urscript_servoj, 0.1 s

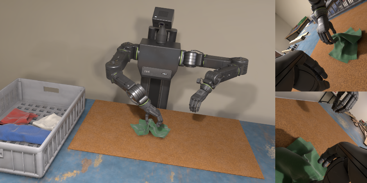R joints 83 11 -83 52 115 -70 -63, 594 25 59, 0 2 -100, -13 99 2, 39, tips 13 14 104, 17 65 106, 3 65 106, -10 65 102, -24 66 92. L joints 112 72 -112 118 91 -43 7, 499 228 128, 8 -7 -99, -77 63 -11, 5, tips 13 -30 105, 17 -47 106, 3 -48 105, -10 -48 103, -23 -50 92. Torso joints 619. Base. Camera 1864 26 807, -91 -7 -41, -12 99 10
servoj([1.4468, 0.1909, -1.4541, 0.8992, 1.9988, -1.2231, -1.1070]) # right
rq_move(133) # right
set_thumb([0.013, 0.014, 0.104]) # right
set_index([0.017, 0.065, 0.106]) # right
set_middle([0.003, 0.065, 0.106]) # right
set_ring([-0.010, 0.065, 0.102]) # right
set_little([-0.024, 0.066, 0.092]) # right
servoj([1.9555, 1.2506, -1.9524, 2.0536, 1.5839, -0.7520, 0.1253]) # left
rq_move(240) # left
set_thumb([0.013, -0.030, 0.105]) # left
set_index([0.017, -0.047, 0.106]) # left
set_middle([0.003, -0.048, 0.105]) # left
set_ring([-0.010, -0.048, 0.103]) # left
set_little([-0.023, -0.050, 0.092]) # left
set_torso([0.619])
set_base([0.000, 0.000, 0.0000])

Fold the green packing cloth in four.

servoj([1.4435, 0.2127, -1.4688, 0.9449, 2.0013, -1.2018, -1.0895]) # right
set_thumb([0.013, 0.013, 0.105]) # right
set_middle([0.003, 0.065, 0.105]) # right
set_little([-0.023, 0.067, 0.092]) # right
set_thumb([0.012, -0.030, 0.105]) # left
